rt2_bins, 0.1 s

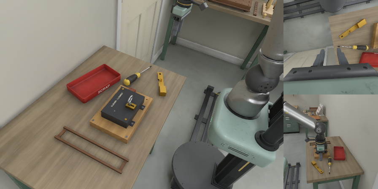R 440 -114 225, 0 0 -100, 10 99 0, 37. Camera 268 756 665, 22 -66 -72, -90 -43 12

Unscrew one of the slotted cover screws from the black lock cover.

0 129 146 127 128 128 117 220
